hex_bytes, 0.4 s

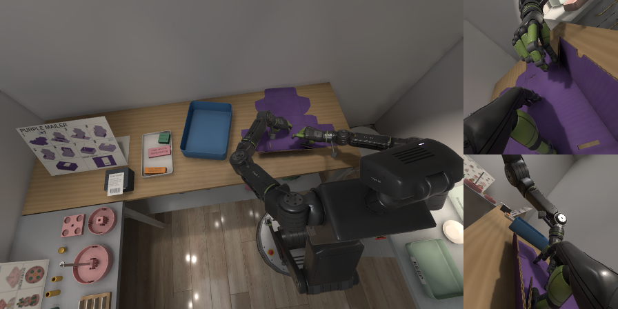R 322 1070 564, -58 80 15, -78 -60 19, 39, tips 15 10 115, 15 85 117, 6 43 75, -10 40 66, -22 39 60. L 240 1115 640, 0 100 6, -98 2 -21, 96, tips 13 8 124, 21 -100 126, 4 -106 125, -12 -102 122, -28 -101 104. Base. Camera 1130, -3 91 41, 100 3 0

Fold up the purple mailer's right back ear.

54E7D15418677E181795380080080080080080080080080080080080080080080080080580080080080028880081F7FB8007F0809800800800800800800800800800800800800
